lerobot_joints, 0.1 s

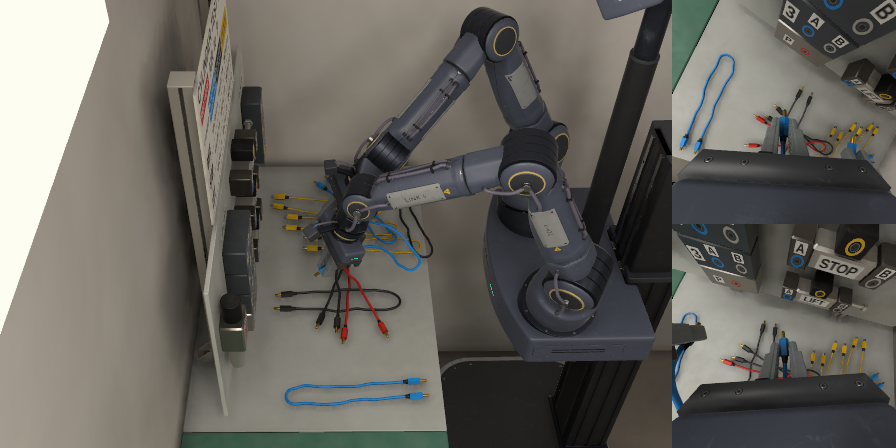R joints -40 37 -10 97 -51 35 48, 552 -3 222, 58 1 -81, 27 -95 17, 13. L joints -30 31 -21 93 -11 43 41, 548 125 216, 31 -8 -95, 38 -90 20, 12. Torso joints 570. Base. Camera 554 1254 1466, -2 -71 -71, -100 2 0
{"right_j1.pos": -39.9, "right_j2.pos": 36.6, "right_j3.pos": -10.3, "right_j4.pos": 97.0, "right_j5.pos": -51.3, "right_j6.pos": 34.7, "right_j7.pos": 47.6, "right_grip.pos": 12, "left_j1.pos": -30.0, "left_j2.pos": 30.9, "left_j3.pos": -21.4, "left_j4.pos": 92.9, "left_j5.pos": -10.8, "left_j6.pos": 43.3, "left_j7.pos": 40.9, "left_grip.pos": 11, "t1.pos": 569.7, "forward.pos": 0.0, "left.pos": 0.0, "turn_left.pos": 0.0}

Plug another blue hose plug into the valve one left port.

{"right_j1.pos": -44.7, "right_j2.pos": 45.5, "right_j3.pos": -18.1, "right_j4.pos": 94.6, "right_j5.pos": -56.6, "right_j6.pos": 31.3, "right_j7.pos": 62.9, "right_grip.pos": 0, "left_j1.pos": -30.4, "left_j2.pos": 27.0, "left_j3.pos": -21.9, "left_j4.pos": 94.3, "left_j5.pos": -16.0, "left_j6.pos": 36.5, "left_j7.pos": 35.7, "left_grip.pos": 0, "t1.pos": 569.7, "forward.pos": 0.1, "left.pos": -0.2, "turn_left.pos": 0.0}
